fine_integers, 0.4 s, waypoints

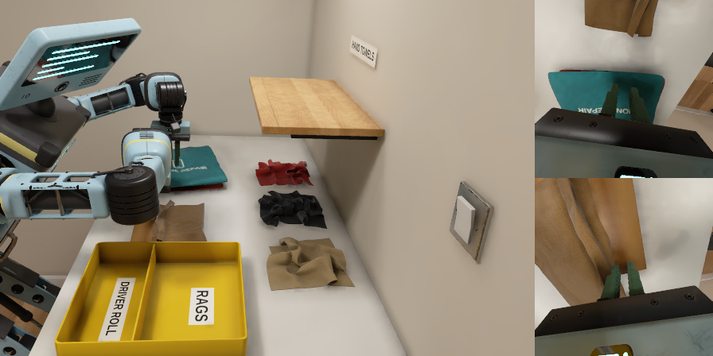R 402 -4 32, -1 0 -100, -100 0 1, 14. L 447 195 107, 0 1 -100, -100 1 0, 20. Base. Camera 562 -1191 661, 12 91 -40, 99 -11 5
40170,-370,3199,22150,-22221,-132,1398,44743,19461,10720,-22105,22259,159,2005,0,0,0

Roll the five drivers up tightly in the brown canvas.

42566,-348,3135,22276,-22193,-216,1398,44773,19447,10692,-22194,22129,252,2005,-23,0,0
